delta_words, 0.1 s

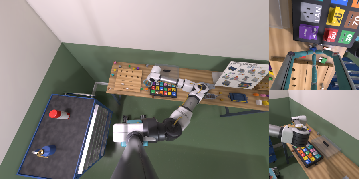R 136 1057 472, -17 99 -1, -47 -9 -88, 6, tips 0 -9 200, 9 5 200, -8 5 199. Base. Camera 1084, 0 93 36, 100 0 0

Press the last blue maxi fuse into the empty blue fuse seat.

R left 9 up 22 away 2 cw 1 open 23t500486500i511506500m488507500 B500500500
